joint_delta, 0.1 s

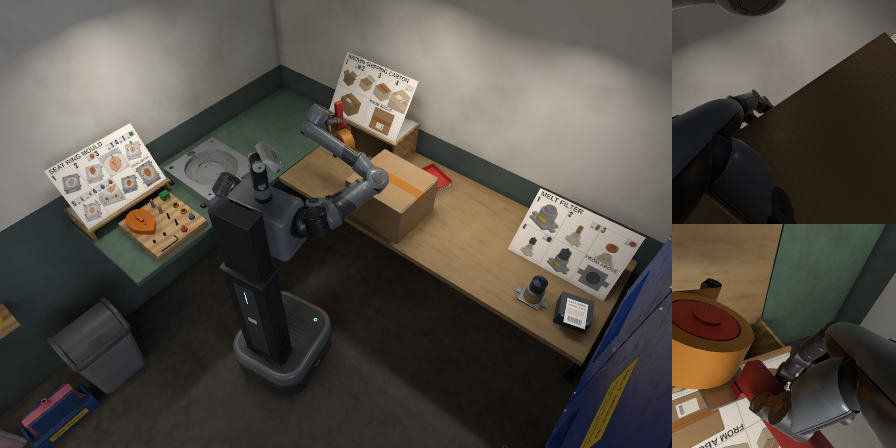R joints 87 45 -46 115 57 -93 -47, 587 -20 398, 89 -33 -32, 8 80 -59, 9, tips 35 33 122, 25 65 126, 6 53 120, -14 43 56. L joints 41 9 -79 113 -38 -70 74, 405 -238 146, 62 -42 -66, -55 37 -75, 96, tips 16 37 106, 32 -130 106, 6 -131 107, -20 -130 103. Torso joints 600. Base. Camera -922 -904 1694, 56 34 -75, 50 -87 -2

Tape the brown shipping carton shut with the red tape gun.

R537459435468487466471491t486523491i498476491m500498499r500500500 L499500499499507498498500t500500500i499506504m500506503r500500501 B500500500
